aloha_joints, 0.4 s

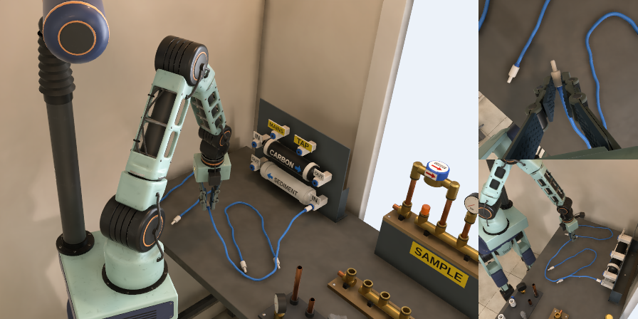R joints -39 27 4 124 12 21 -50, 329 312 86, 3 18 -98, 99 -16 1, 12. Torso joints 420. Base. Camera -206 -1016 1226, 35 75 -56, 92 -39 6
[-0.676, 0.465, 0.071, 2.172, 0.213, 0.370, -0.869, 0.09, 0.420, 0.000, 0.000, 0.000]

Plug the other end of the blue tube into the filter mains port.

[-0.852, 0.370, -0.080, 2.202, 0.219, 0.412, -0.525, 0.00, 0.420, 0.000, 0.000, 0.000]
